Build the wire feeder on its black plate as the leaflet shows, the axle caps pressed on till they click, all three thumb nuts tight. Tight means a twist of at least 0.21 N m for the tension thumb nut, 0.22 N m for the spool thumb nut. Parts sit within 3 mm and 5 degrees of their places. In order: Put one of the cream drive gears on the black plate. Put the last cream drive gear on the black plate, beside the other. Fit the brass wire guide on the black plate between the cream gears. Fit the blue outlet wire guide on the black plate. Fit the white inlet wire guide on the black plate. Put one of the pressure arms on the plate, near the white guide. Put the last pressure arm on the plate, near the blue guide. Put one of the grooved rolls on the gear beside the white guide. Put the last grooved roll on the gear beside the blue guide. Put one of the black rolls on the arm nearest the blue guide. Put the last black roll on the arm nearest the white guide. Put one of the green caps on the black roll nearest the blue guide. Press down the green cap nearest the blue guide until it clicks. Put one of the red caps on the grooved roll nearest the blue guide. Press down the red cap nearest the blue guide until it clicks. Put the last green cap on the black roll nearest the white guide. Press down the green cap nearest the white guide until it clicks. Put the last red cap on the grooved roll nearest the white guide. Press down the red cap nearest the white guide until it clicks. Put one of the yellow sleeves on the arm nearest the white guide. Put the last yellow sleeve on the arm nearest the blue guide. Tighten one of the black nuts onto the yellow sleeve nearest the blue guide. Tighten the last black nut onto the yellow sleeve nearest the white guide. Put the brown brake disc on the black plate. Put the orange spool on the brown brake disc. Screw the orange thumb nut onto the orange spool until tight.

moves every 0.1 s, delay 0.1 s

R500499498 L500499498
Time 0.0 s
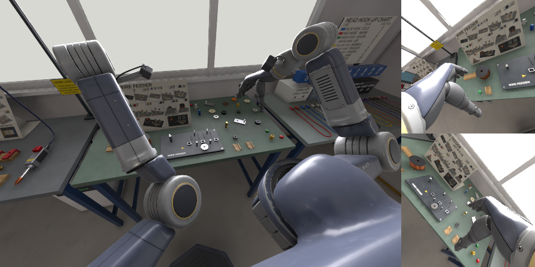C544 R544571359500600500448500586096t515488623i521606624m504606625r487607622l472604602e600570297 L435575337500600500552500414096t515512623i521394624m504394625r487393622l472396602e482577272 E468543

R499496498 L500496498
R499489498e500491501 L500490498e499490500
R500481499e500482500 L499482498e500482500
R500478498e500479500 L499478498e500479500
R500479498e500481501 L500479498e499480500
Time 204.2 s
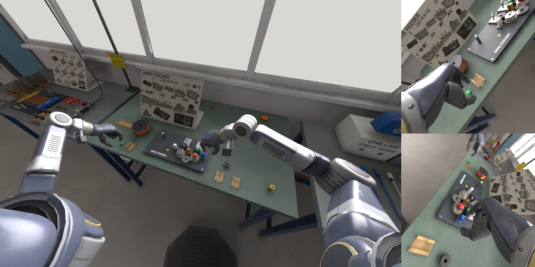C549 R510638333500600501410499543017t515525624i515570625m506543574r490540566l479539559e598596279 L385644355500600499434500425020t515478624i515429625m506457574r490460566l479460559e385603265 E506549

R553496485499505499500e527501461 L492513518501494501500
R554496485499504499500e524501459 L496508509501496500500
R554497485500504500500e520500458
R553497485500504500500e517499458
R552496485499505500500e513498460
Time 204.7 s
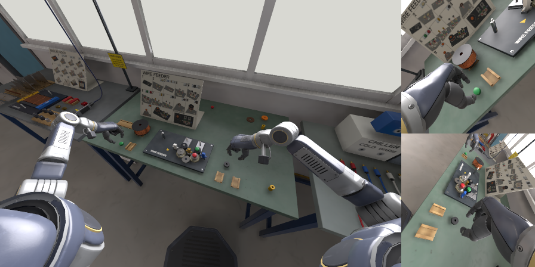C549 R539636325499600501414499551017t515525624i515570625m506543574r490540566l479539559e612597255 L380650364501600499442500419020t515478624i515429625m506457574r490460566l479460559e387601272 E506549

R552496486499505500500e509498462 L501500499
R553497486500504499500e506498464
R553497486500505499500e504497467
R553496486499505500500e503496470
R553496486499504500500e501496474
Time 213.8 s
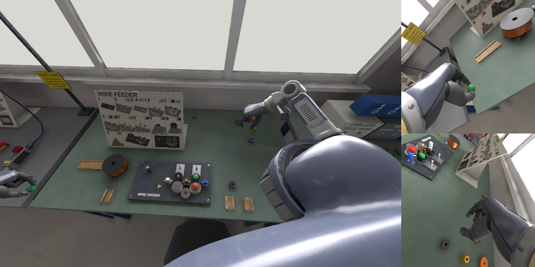C552 R556630356500600500403500523017t515525624i515570625m506543574r490540566l479539559e604591281 L331638285499600500487500401008t515469624i516437625m506455563r490458556l478458551e378598207 E474552

L552496505500516499500e507510491
L553500505500516499500e508512495
L553500506500516499500e508512497
L553500506500516499500e507511500
L553500505500516499500e507510502
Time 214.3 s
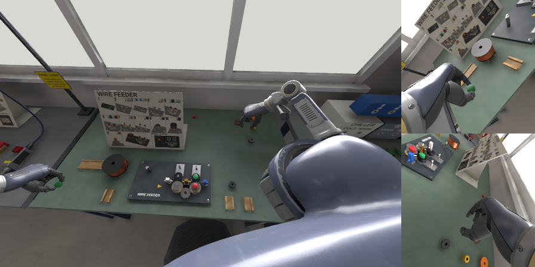C552 R555630356500600500403500523017t515525624i515570625m506543574r490540566l479539559e604591282 L357636288499600500461499408008t515469624i516437626m506455563r490458556l478458551e382604202 E474552

L553500505500517499500e506508503
L553500506500517499500e505507506
L552500506500516500500e504507508
L552500505500516500500e503507509
L552500505500516499500e502505512
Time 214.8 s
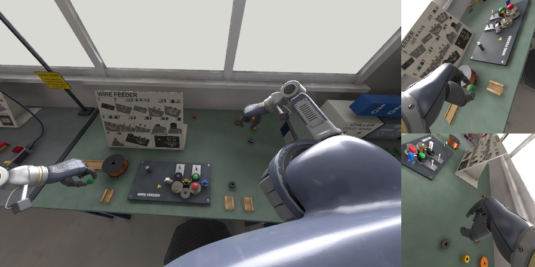C552 R555630356500600500403500523017t515525624i515570625m506543574r490540566l479539559e604591281 L389636292499600500432499427008t515469624i516437626m506455563r490458556l478458551e385609204 E474552

L553500506500516499500e502504515
L552500505500516499500e501503518
L552500505500516499500e501503520
L552500505500516500500e501502524
L552500506500516500500e501500527
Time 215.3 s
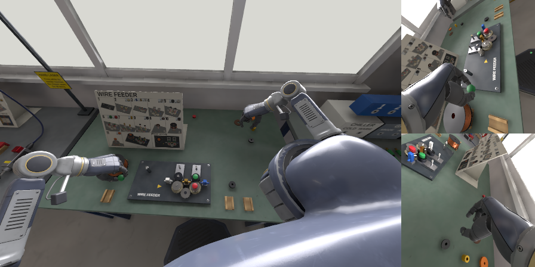C552 R555630356500600500403500523017t515525624i515570625m506543574r490540566l479539559e604591281 L418636295500600500412499452008t515469624i516437626m506455563r490458556l478458551e386611213 E474552

L552500505500515499500e502499530
L552500505500515499500e503499532
L552500505501516499500e506498536
L552500505501516499500e508496538
L551501505500516500500
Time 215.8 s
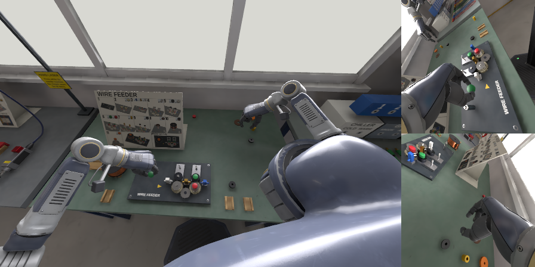C552 R555630356500600500403500523017t515525624i515570625m506543574r490540566l479539559e604591281 L445637298500600500402500478008t515469624i516437626m506455563r490458556l478458551e388610230 E474552

L550503505500515500500
L542511504501513499500
L531518502501510499500
L517519500
L505516499501502499500
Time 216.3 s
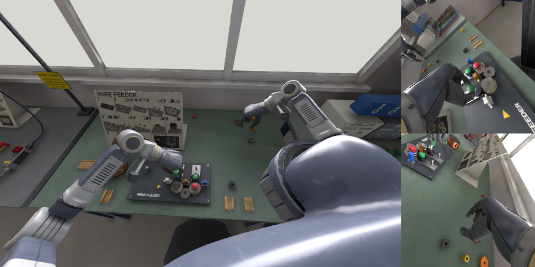C552 R555630356500600500403500523017t515525624i515570625m506543574r490540566l479539559e604591281 L471643300500600500400500505008t515469624i516437626m506455563r490458556l478458551e396610248 E474552

L500509499
L499502499500500500500
L499500499
hold
hold
hold
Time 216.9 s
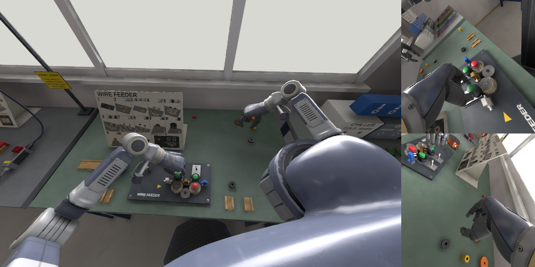C552 R555630356500600500403500523017t515525624i515570625m506543574r490540566l479539559e604591281 L471646301500600500400500506008t515469624i516437626m506455563r490458556l478458551e398611248 E474552

L499499498
L498499498
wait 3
L500500499
L500501500
L500502500
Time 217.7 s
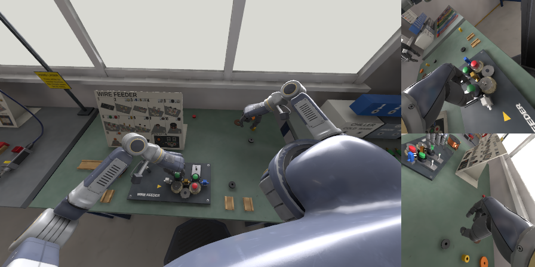C552 R555630356500600500403500523017t515525624i515570625m506543574r490540566l479539559e604591281 L471646301500600500400500506008t515469624i516437626m506455563r490458556l478458551e397611248 E474552

L500503499
L499504499e499499500
L499504499e498498500
L499504499
L500504499
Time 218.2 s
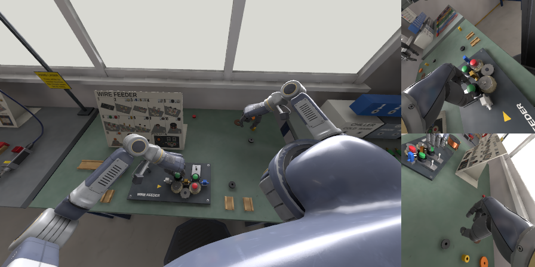C552 R555630356500600500403500523017t515525624i515570625m506543574r490540566l479539559e604591281 L471648301500600500400500506008t515469624i516437626m506455563r490458556l478458551e397611248 E474552

hold
L500501498
hold
L499500499
hold
Lt501493498i501507498
Lt500501500i500501500
Lt500502500i500499500
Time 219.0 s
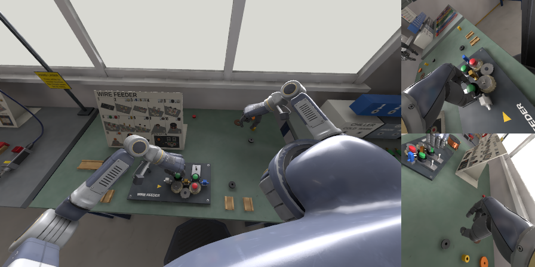C552 R555630356500600500403500523017t515525624i515570625m506543574r490540566l479539559e604591281 L471649301500600500400500506009t515470624i516437626m506455563r490458556l478458551e397612248 E474552

Lt500503500i500497500
Lt500503500i500496500
Lt500504500i500496500
Lt500502500i500497500m500501504r500501502l500501501
Lm500501506r500501506l501502505
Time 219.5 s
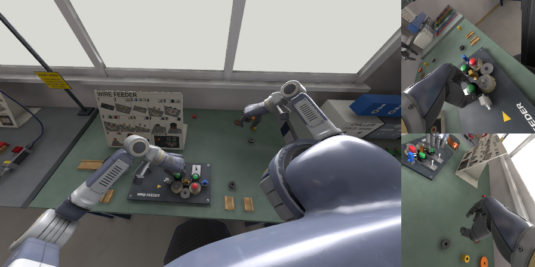C552 R555630356500600500403500523017t515525624i515570625m506543574r490540566l479539559e604591281 L471649301500600500400500506016t515474624i515432626m506455563r490458556l478458551e398612247 E474552

L502495498t500501501m500500506r500501505l500501504
L506486499m500500506l501502504
L510486500t500501500m500500505r500500502l501502503
L515495500m500501504r500500502l501501503
L514504499m500500502r500500502l500500503
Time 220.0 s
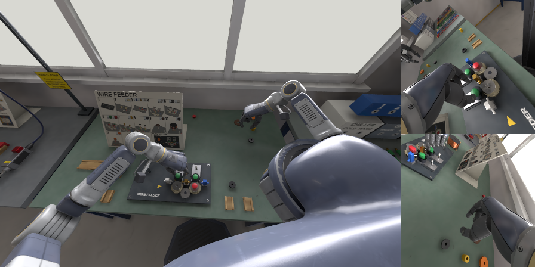C552 R555630356500600500403500523017t515525624i515570625m506543574r490540566l479539559e604591281 L474645301500600500400500506017t515476625i516431626m506457572r490459562l479461557e398610250 E474552

L506510499m500500502r500500502
L500510498t500499500r500500502
L499510498r500500502
Lt500498501
hold
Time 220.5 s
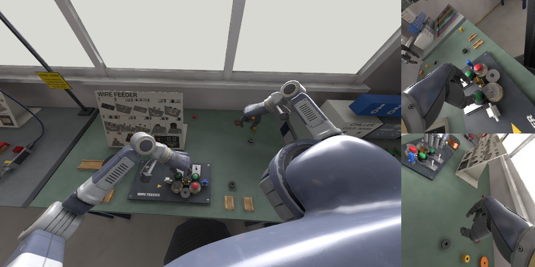C552 R555630356500600500403500523017t515525624i515570625m506543574r490540566l479539559e604591282 L477647302499600500400499506018t515477624i516431626m507457574r490459565l478461559e400611253 E474552

hold
hold
Lt499497500
R494500503500501500500t500497500i500502500 L498500497
R484503511500502500500 L495484496500499498500
R473506519500504500500 L484475494500495498500e487495490
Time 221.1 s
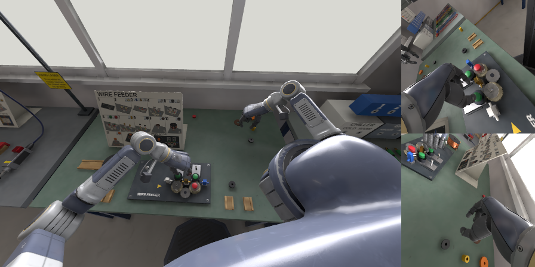C552 R554630357500600500403500523018t515524624i515570625m506543574r490540566l479539559e603591283 L477646302498600500400498506017t515475625i516431626m507457574r490459566l478461559e400610253 E474552

R464508523500505500500 L467480488500491499500t500501500e480498474
R459509525501506500500 L455489483500488499500e479505459
R458508527501506500500 L452494481500487499500e483508454
R459509528501506500500 L452496481500487500500t500501500e487507454
R460510529501506500500 L452496483500487500500e491505455
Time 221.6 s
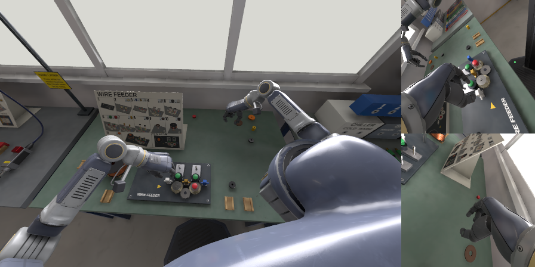C552 R535635371500600500405500532021t515522624i515572625m506543574r490540566l479539559e596592297 L459637295501600500401501488016t515475625i516431626m507457574r490459566l478461559e391612236 E474552

R460510528500506500500 L452496483500486500500e495503456
R459509528501507500500 L452496482499486501500
R459509528501507500500 L452496482499487501500
R459510528501506500500e464495529 L452496483500487500500
R459510529501506500500e461494527 L452497483500487500500
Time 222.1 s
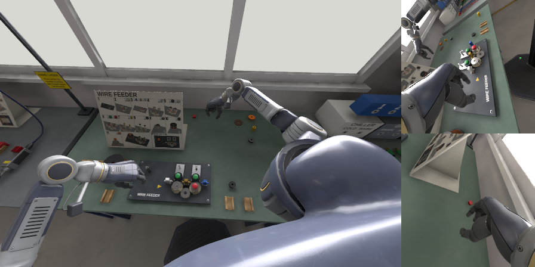C552 R515640385500600499409500542021t515522624i515572625m506543574r490540566l479539559e580592314 L435635287500600501407501464017t515476625i516431626m507457574r490459566l478461559e389614211 E474552

R460509529501506500500e457495525 L452497483499487500500
R463509527501506500500e456495521 L452496483499487500500
R467508524501505500500 L452496483500487500500
R475508518501504500500 L453496482500487501500
R484507511502503500500 L453496483500486501500
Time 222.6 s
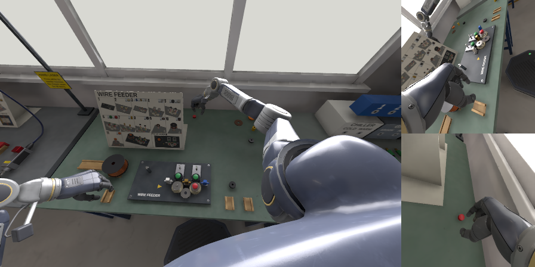C552 R492647402500600499415501552021t515522624i515572625m506543574r490540566l479539559e557589327 L405634277501600501420502440017t515476625i516431626m507457574r490459566l478461559e392613195 E474552

R492505506 L453496483500486500500e498492486
R497502502501501500500 L453496483500487500500e496490487
L453495483500487500500e495490491
L453496483499486500500e495490493
R501499499500500500500 L457497484500487501500e495490495
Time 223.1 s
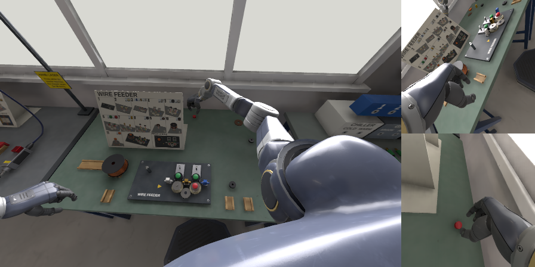C552 R487649406500600500416500555021t515522624i515572625m506543574r490540566l479539559e550588329 L381632269501600502437502423017t515476625i516431626m507457574r490459566l478461559e392609187 E474552

L462496486500489501500
L470497489500492501500
L479498492500494501500
L488498496500496500500
L496499498
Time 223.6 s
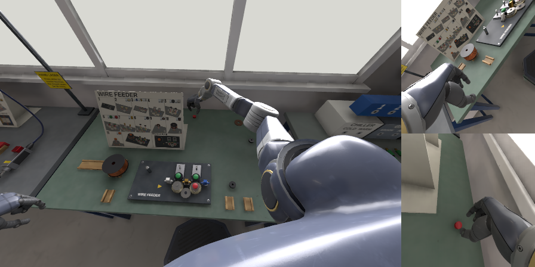C552 R487649406500600500416500555021t515522624i515572625m506543574r490540566l479539559e550589329 L359630262501600502455502411017t515476625i516431626m507457574r490459566l478461559e390606185 E474552

hold
hold
hold
hold
L503499500
hold
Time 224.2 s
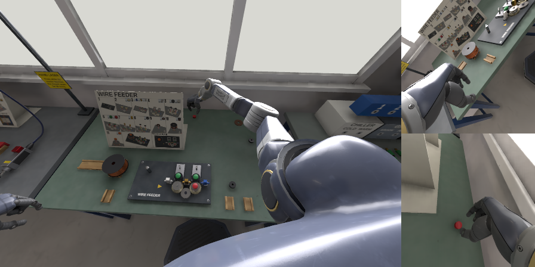C552 R487649406500600500416500555021t515522624i515572625m506543574r490540566l479539559e550589329 L357630261501600501456502410017t515476625i516431626m507457574r490459566l478461559e389605185 E474552

hold
hold
R502511498
R503523498
R502523498
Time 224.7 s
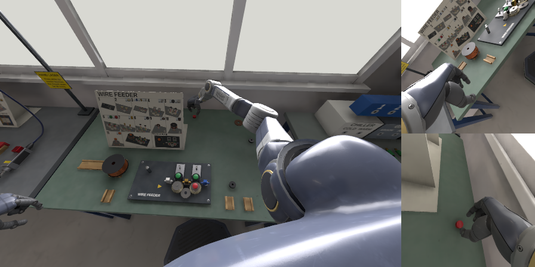C552 R487651406500600500416500555021t515522624i515572625m506543574r490540566l479539559e550589328 L358630261501600501456502410017t515476625i516431626m507457574r490459566l478461559e389605185 E474552

R501517498t500505500i500496500
R501510499t500513500i501488500
R501504499
R502503498500500500500t500506500i500493500
Rt500505498i500495498m500500499r500500499
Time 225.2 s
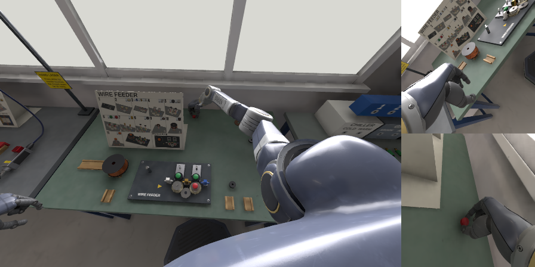C552 R487659406500600500416500555009t515530625i516564626m506543574r490540566l479539559e547593328 L358630262501600502456502410017t515476625i516431626m507457574r490459566l478461559e389605185 E474552

Rt501510496i501489496m500500497r500500497l501501498
Rt502514495i502486495
Ri502488496m500500497r500500497l501500497
Rt501515496i502487496m500500497r500500497l500500498
R502501499t501514496m500500497l500500498
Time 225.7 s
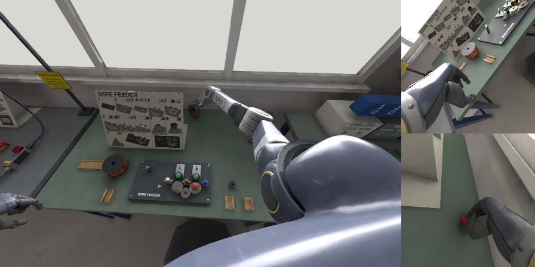C552 R487659406500600500416500555008t515531624i515563625m507544571r490540563l479539557e547593328 L358630262501600501456502410017t515476625i516431626m507457574r490459566l478461559e389605185 E474552

R502493499m500500497r500500497l500500498
R502483499
R501477499t501509498i502492498m500500497r500500497l500501498
R501477498t501506499i501495499m500500497l500501498e507488504
R501482498t500506499r499501498
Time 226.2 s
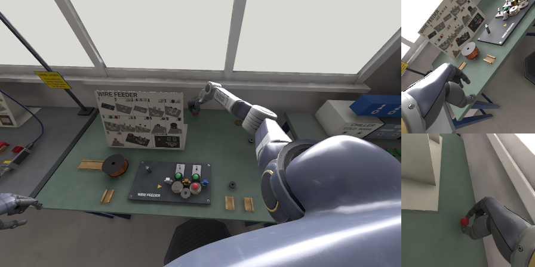C552 R487653406500600500416500555008t515531624i515563625m507544567r490540559l479540554e550591328 L358630261501600501456502410017t515476625i516431626m507457574r490459566l478461559e389605184 E474552

R501487499m500501499l500501499
R501494499r500502500
hold
hold
hold
B497498497
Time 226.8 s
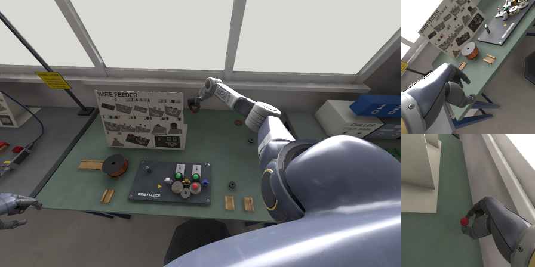C552 R487648406500600500416500555009t515531624i516564625m507545565r490542558l478541552e552588328 L358630261501600501456502410017t515476625i516431626m507457574r490459566l478461559e389605185 E474552

B488492488
B476484476
L506496498500500501500 B464477465
B456473457
B453471453
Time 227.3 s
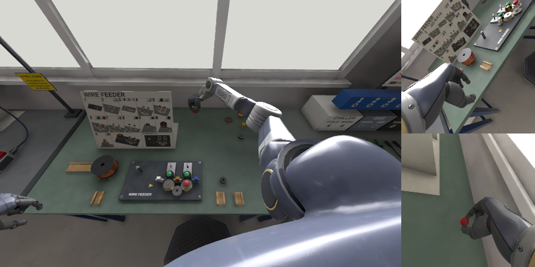C552 R489648405501600500416501555009t515531624i516564625m507545565r490542558l478541552e555588327 L359630261501600501456502410017t515476625i516431626m507457574r490459566l478461559e392605183 E474552

B453471454
B458474458
B466479466
L497502500 B477485477
B489493489
